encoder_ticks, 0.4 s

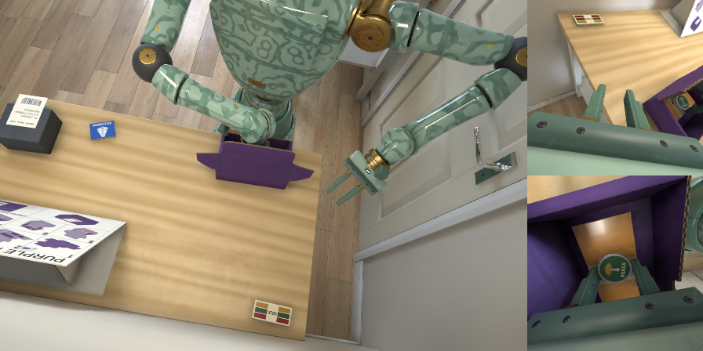R joints 78 -2 -96 89 -140 102 -48, 372 85 31, -1 1 -100, -95 -31 1, 50. L joints 9 107 -42 133 -15 -12 112, 404 342 129, 68 -38 -62, -40 -91 12, 30. Torso joints 338. Base. Camera 790 189 948, -39 -5 -92, -40 91 13
2935,2029,961,3057,454,3208,1505,50,2154,3261,1572,3565,1882,1914,3319,30,338,0,0,2048

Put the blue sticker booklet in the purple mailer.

2940,2028,963,3059,457,3211,1505,62,2154,3261,1572,3565,1882,1914,3319,30,338,0,0,2048
